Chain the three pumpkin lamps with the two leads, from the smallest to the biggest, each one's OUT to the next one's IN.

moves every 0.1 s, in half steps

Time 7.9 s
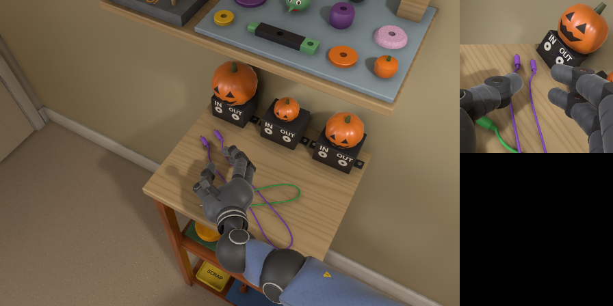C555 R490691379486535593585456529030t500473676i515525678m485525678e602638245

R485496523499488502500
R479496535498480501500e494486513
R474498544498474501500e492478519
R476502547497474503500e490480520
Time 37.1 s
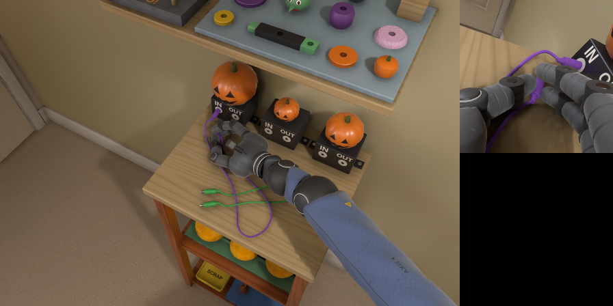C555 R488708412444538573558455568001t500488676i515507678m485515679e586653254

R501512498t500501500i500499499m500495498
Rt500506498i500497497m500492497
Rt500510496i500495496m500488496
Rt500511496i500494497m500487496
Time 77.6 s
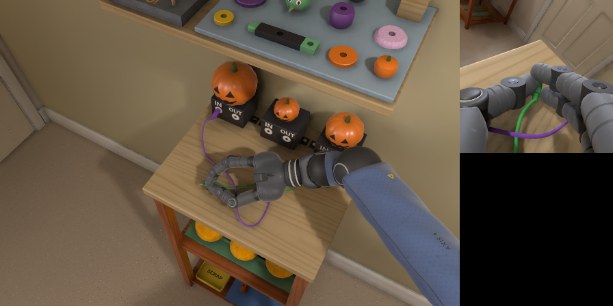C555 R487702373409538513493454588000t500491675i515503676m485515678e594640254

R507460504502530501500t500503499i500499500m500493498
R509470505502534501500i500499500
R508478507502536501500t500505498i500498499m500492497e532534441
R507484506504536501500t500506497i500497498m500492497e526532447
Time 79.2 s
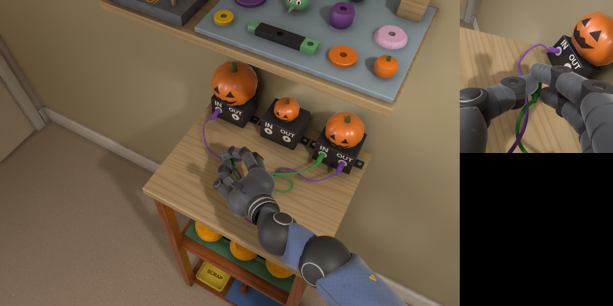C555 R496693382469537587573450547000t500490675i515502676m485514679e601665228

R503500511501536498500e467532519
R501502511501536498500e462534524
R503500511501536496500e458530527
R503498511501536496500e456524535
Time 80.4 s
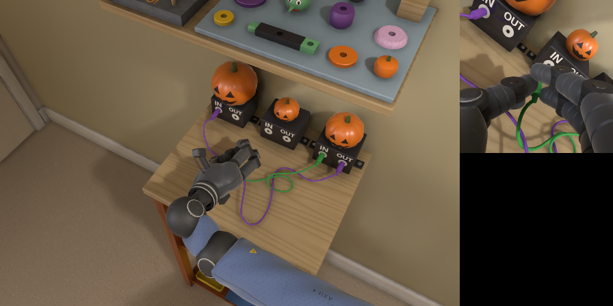C555 R503695391543537582583448480000t500490675i515502676m485514679e575656264

R504496516499534496500
R502496513499530498500
R501496511499522498500
R500496506499516498500
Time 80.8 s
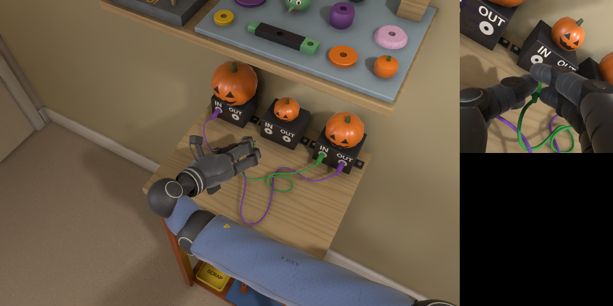C555 R505695393560537571576447463000t500490675i515502676m485514679e564647275

Rt500505498i500498499m500491497
Rt500504498i500499499m500492497
Rt500503499i500501500m500494498
R498496499
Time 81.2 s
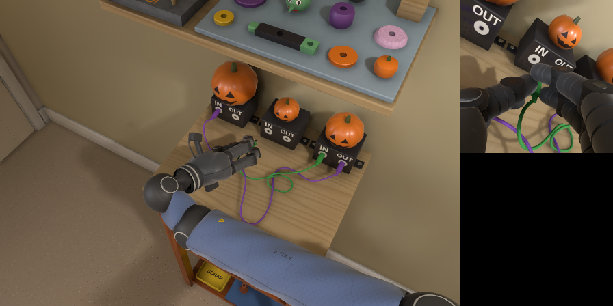C555 R505695394563537568574447460000t500490676i515503676m485514679e562646277

R498496501500502500500
R498488512499504498500i500499500
R499476525495504494500
R503466540492506493500
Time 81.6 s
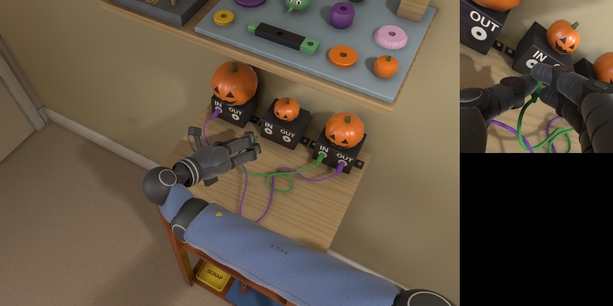C555 R505692397565537566573444459000t500490676i515504677m485514679e560647278

R508462550492510493500
R516466557493508494500
R520476558495504494500t500505498i500498499m500493497
R525490549t500506498i500497499m500492497
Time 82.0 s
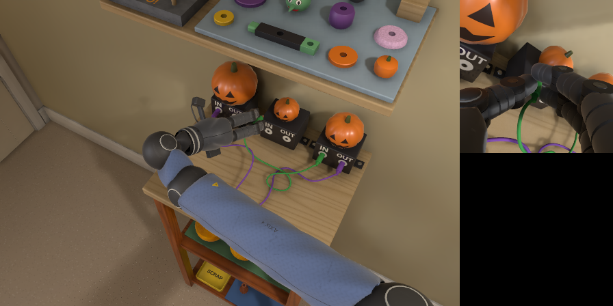C555 R509686409571538560568439459000t500490676i515503677m485514679e552649281

R521498542t500507497m500491497
R518508530t500508496i500496498m500490496
R511516520t500509496i500495498m500489496
R503520509t500509496
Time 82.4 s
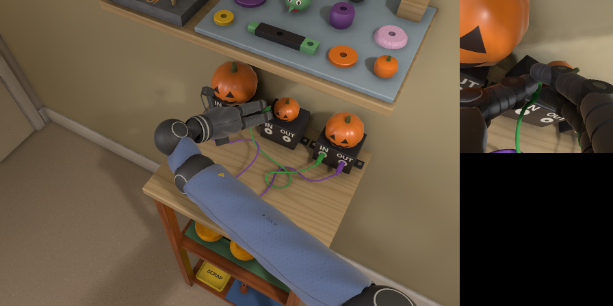C555 R514688416571538560567439459000t500490675i515502676m485514679e549653281

R499518502t500505498i500498499m500491497
R499516498t500503499i500501500m500494498
R497512497
R497512497i500499500
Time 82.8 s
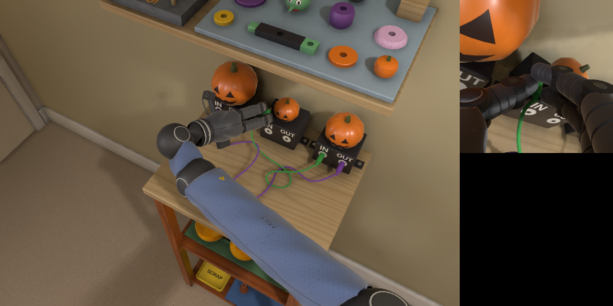C555 R514691417571537560567439458000t500491675i515504677m485515679e548655281

R499512498t500504498i500498499m500491496
Ri500497499m500488496
Rt500505498i500496498m500486495
R499496498t500506498i500495498m500485495
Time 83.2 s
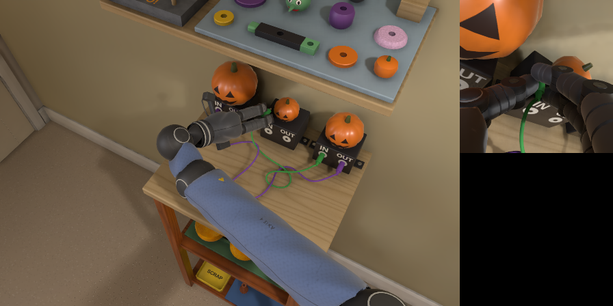C555 R514692417571537560567439459000t500491675i515503677m485517679e548655281

R499484498t500507497i500494497m500484494
R494476492m500486495
R489470482t500505497i500498499m500489496
R483472466t500503499i500501500m500492497
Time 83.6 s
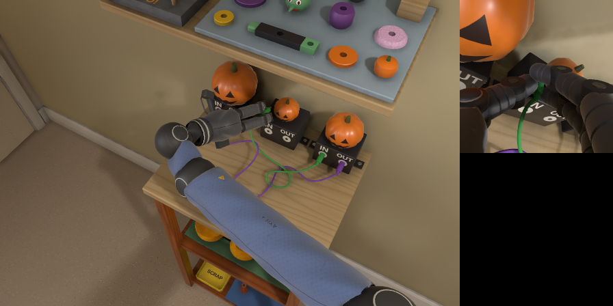C555 R513688415571537560568439459000t500490676i515502676m485515679e550653281

R481480451t500503499
R485500437503498503500
R495516427507496506500t500506498i500498500m500491497
R515532429508492507500t500507497i500497499m500490496
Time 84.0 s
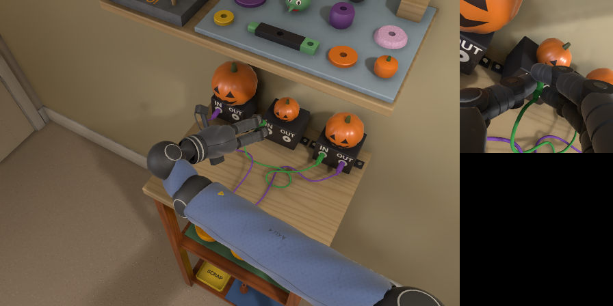C555 R510688402568537563570442459000t500489676i515503676m485515679e559647278

R528544440512490510500t500508497i500496499m500489496
R533546451511490512500t500509496i500496498m500488495
R530538463510490509500t500507497i500497499m500489496
R525528472508492507500t500504499i500500499m500492497
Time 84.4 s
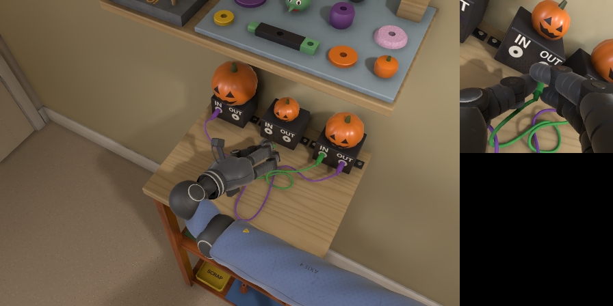C555 R517698391560536571577451460000t500490676i515502676m485515679e572648269

R516518480505494506500t500503499i500501500
R507510490
Rt500504498i500499500
Ri500499500
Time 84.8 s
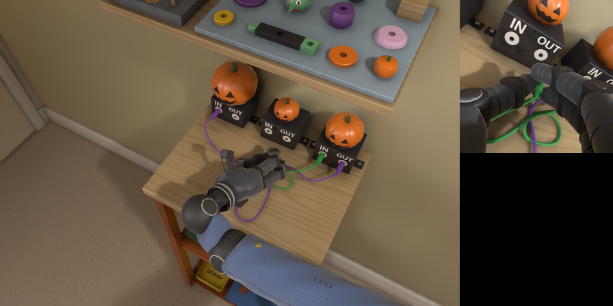C555 R519701389557536574579453461000t500489676i515503677m485515679e576650266

hold
R498496499t500506498i500498499
R505498512502494501500t500509496i500496498m500489496
R513500525502490501500t500510496i500495498m500488496e515550463
R517500528500490500500t500511495i500494497m500487495
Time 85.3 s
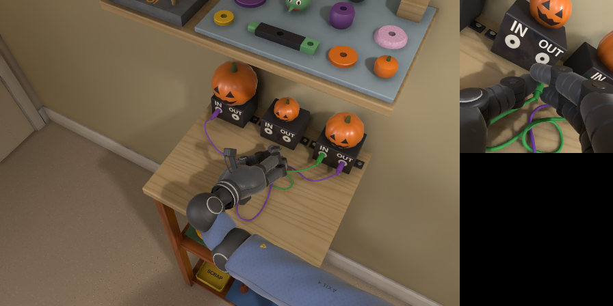C555 R521701392555536576581454464000t500490676i515502676m485515679e578654262

R515498527500492500500t500514494i500493497m500485494
R510498522t500516492i500491496m500483493
R507496517t500518491i500490495m500481492
R505496510t500512494i500494497m500485494
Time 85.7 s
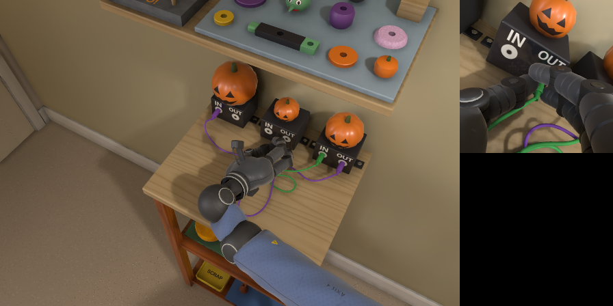C555 R524701397552536577582454466000t500491676i515501676m485515679e577661258

R503498505t500509496i500497498m500487495
R501496504
R499496504
R499496504
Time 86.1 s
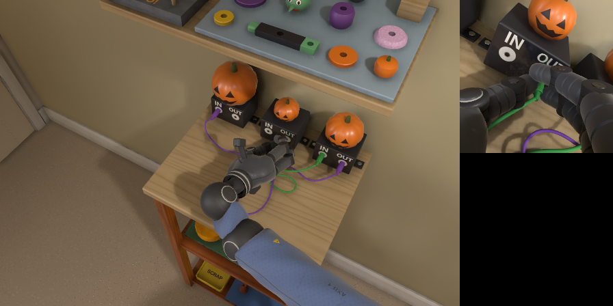C555 R525701399552536577582454466000t500490676i515502676m485515679e577662258

R501496504t500510495i500495498m500486495
R503498505t500513494i500493497m500484494
R502498507t500515493i500491496m500483493
Rt500517491i500490495m500481492
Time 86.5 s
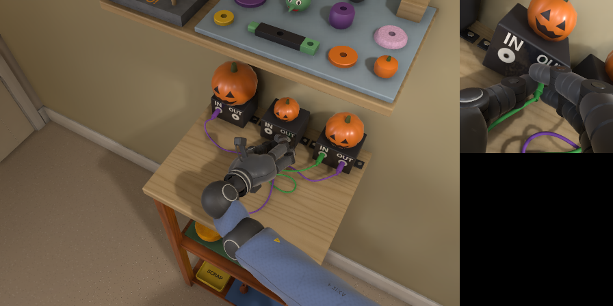C555 R525701399552536577582454466000t500490676i515501676m485515679e577663258

R502496507t500519490i500489494m500479491
Rt500522488i500487493m500477490
hold
hold
R502498507
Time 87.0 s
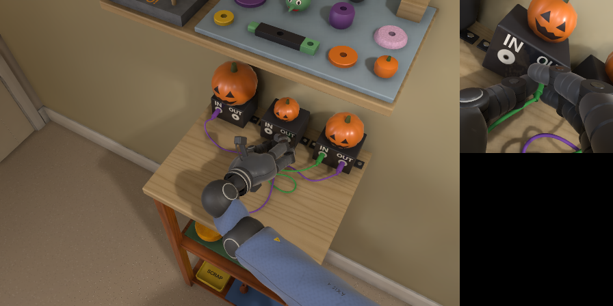C555 R525701400552536577582454466000t500491675i515500675m485515679e576663258

R503498509
R505498510
R503498509
R504498507
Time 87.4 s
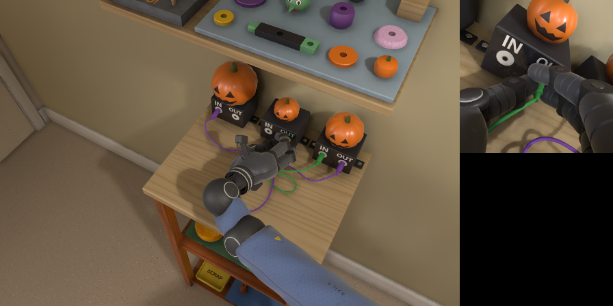C555 R526701401552536577582454466000t500491675i515500675m485515679e576664257

R503496509
R505496512
R505498512502498499500
R505498512
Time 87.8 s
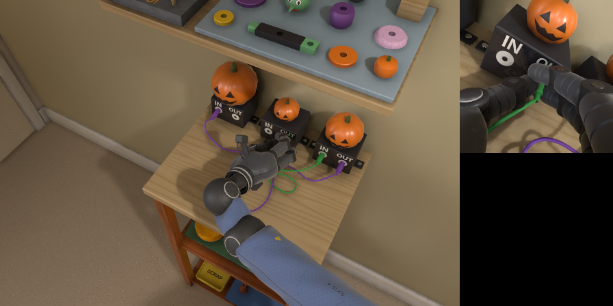C555 R526701401552536577582454466000t500491675i515500675m485515678e576664257

R507496512
hold
hold
R503498509t500517492i500491496m500481493
R503498505t500512494i500494497m500485494
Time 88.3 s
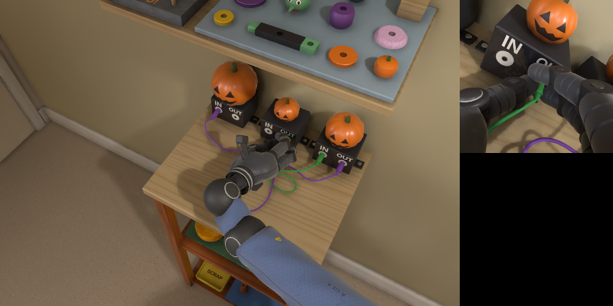C555 R526701401552536577582454467000t500491675i515500675m485515678e576664257

R501498502t500509496i500496498m500487495
R500498500t500508497i500498499m500488496
R499498498t500506498i500499500m500490497
R499500498t500505498i500499500
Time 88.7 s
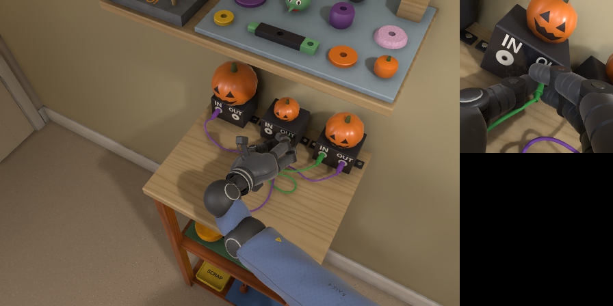C555 R526701400552536578582454467000t500490675i515501676m485515679e577664257

Ri500499500m500491497
Rt500504498i500500499
Rm500492498
Rt500504499i500501500
R498498499t500503499m500494498
R498496499t500501499i500499500m500498499
R496494499t500499500i500501500m500501500
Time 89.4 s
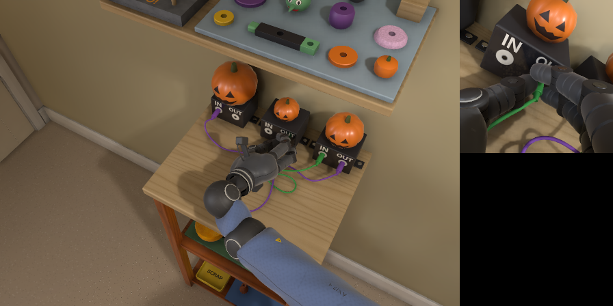C555 R526701400552535578582454467000t500490676i515502676m485516679e577663257

R495488496t500498500i500502500m500502500
R492480493t500497500i500504500m500503500
R487468488t500496500i500505500m500504499
R482456482498500499500t500487500i500518501m500511499
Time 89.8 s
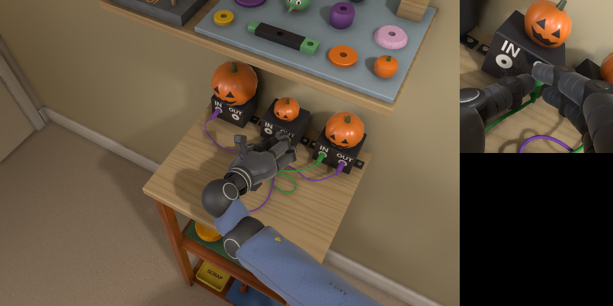C555 R525698399552535578582454467003t500486676i515505676m485519679e578661258

R474446467498500501500t500482501i500523502m500515500
R467444450497498503500i500521502m500510500
R463446441494498505500i500513501m500504500
R462450439493498504500
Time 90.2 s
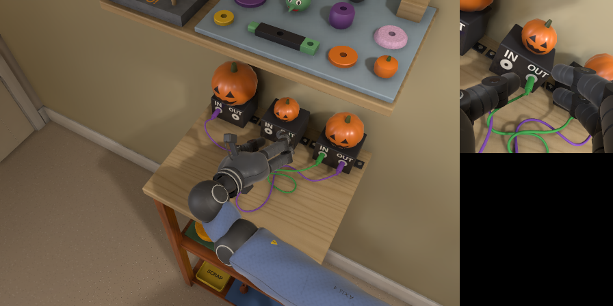C555 R518687389549539578584455469038t500469677i515528678m485531679e581656258

R460452438492498506500
R462454439494498507500t500499500
R467460442494498505500
R473464452495500503500e504506493
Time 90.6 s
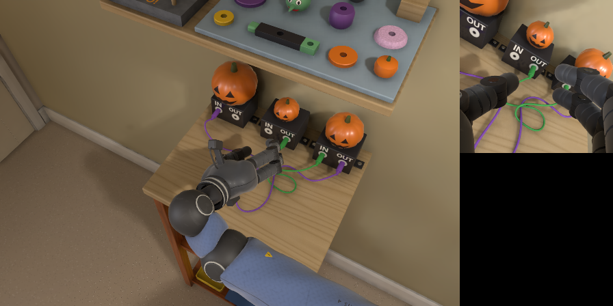C555 R510677376546545577586457473040t500468677i515530678m485531678e584654256

R477474464495500503500e500514494
R482480476e497512495
R488490486e497512495
R495494494500500500500e497510495
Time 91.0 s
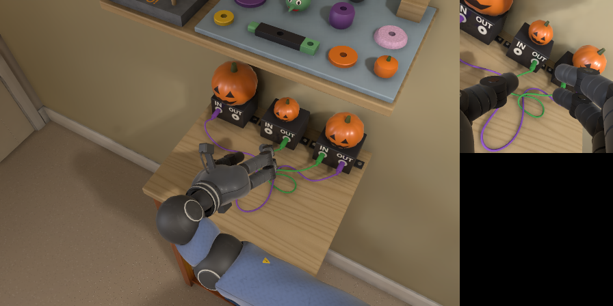C555 R507673371545547576587458475040t500468677i515530678m485531678e584654256

Re497512495
R498498499
hold
hold
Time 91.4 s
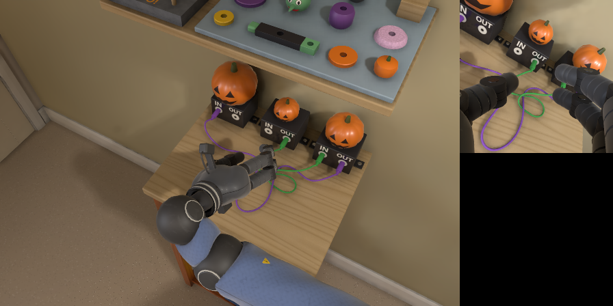C555 R507673371545547576587458475040t500468677i515530678m485531678e584655256

hold
hold
hold
hold
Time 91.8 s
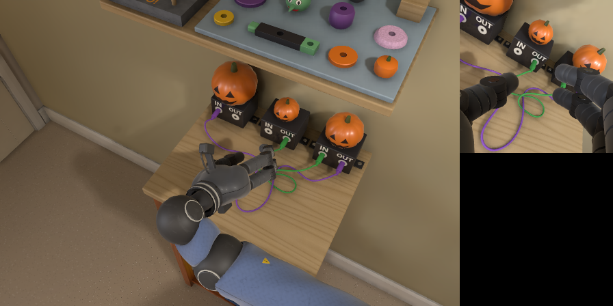C555 R507673371545547576587458475040t500468677i515530678m485531678e584655256

hold
hold
hold
hold
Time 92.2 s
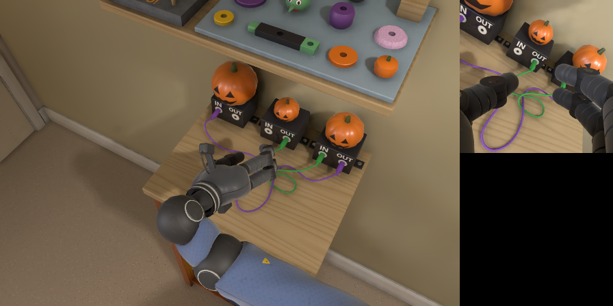C555 R507673371545547576587458475040t500468677i515530678m485531678e584655256

done
